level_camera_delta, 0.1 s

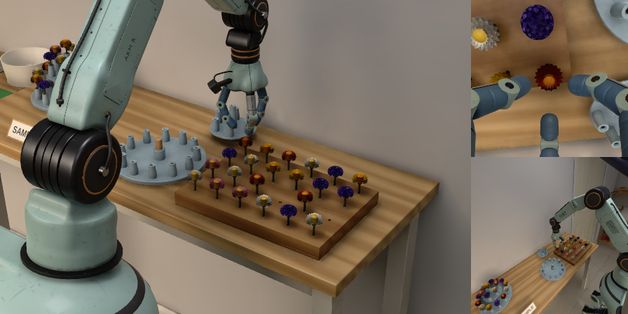R 16 757 1524, 0 100 0, -24 0 97, 39, tips 0 -28 146, 24 14 147, -24 14 146. Base. Camera 1713, 0 48 88, 100 1 0

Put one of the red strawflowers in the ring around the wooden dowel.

R500513500500500500499t500500500i500500500m500500500 B500500500
